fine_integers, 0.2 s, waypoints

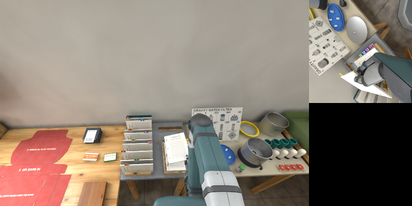R 422 36 185, 96 21 16, 19 -10 -98, 2, tips 14 38 124, 21 54 125, 4 56 125. Base. Camera 21 185 1028, 71 11 -70, 15 -99 0
42190,3635,18458,-12508,8682,-12180,154,1442,3810,12449,2142,5373,12524,398,5553,12535,0,0,0

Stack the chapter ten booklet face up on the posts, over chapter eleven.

42637,3493,17837,-12991,9248,-11878,20,1611,4859,12124,2029,4840,12300,420,5131,12382,1,0,4
